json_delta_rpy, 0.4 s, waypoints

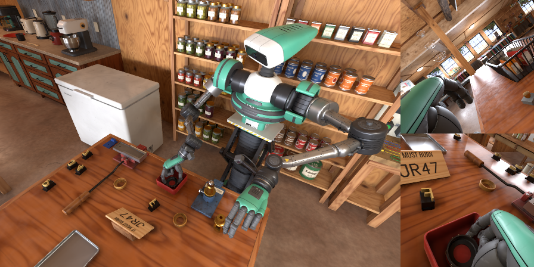R 543 -123 19, 24 23 -94, 70 -71 0, 35, tips 15 12 124, 15 78 125, 6 45 62, -10 43 56, -22 42 51. L 656 251 242, 58 3 -81, -81 -4 -58, 46, tips 15 -16 124, 24 -77 125, 6 -77 125, -10 -40 66, -22 -39 59. Base. Camera 944 328 794, -62 -47 -62, -64 77 6

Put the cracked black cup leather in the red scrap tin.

{"right": {"position": {"x": 0.0, "y": 0.3, "z": -1.0}, "rotation": {"roll": 0.0, "pitch": 0.1, "yaw": 0.0}, "grip": 0.37, "thumb": {"thumb_x": 0.0, "thumb_y": -0.9, "thumb_z": 0.0}, "index": {"index_x": -0.1, "index_y": 1.2, "index_z": 0.1}, "middle": {"middle_x": 0.0, "middle_y": 0.0, "middle_z": -0.1}, "ring": {"ring_x": -0.1, "ring_y": 0.3, "ring_z": -0.2}, "little": {"little_x": 0.4, "little_y": 0.0, "little_z": 0.0}}, "left": {"position": {"x": 0.1, "y": 0.0, "z": -0.1}, "grip": 0.47, "thumb": {"thumb_x": 0.1, "thumb_y": -0.3, "thumb_z": 0.0}, "index": {"index_x": 0.0, "index_y": 0.1, "index_z": 0.0}, "ring": {"ring_x": 0.0, "ring_y": 0.0, "ring_z": -0.4}}, "base": {"forward": 0.0, "left": 0.1, "turn_left": 0.0}}
